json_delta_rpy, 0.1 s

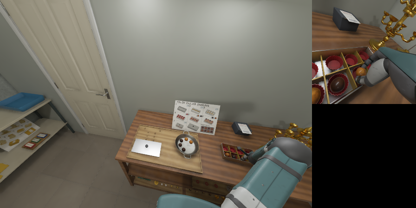R 540 -413 39, 20 10 -98, 52 -85 2, 15, tips 15 26 125, 15 68 126, 6 43 70. Base. Camera 24 191 890, 76 16 -63, 21 -98 0

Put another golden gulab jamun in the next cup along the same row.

{"arm": {"position": {"x": -0.1, "y": 0.0, "z": 10.1}, "grip": 0.18}}
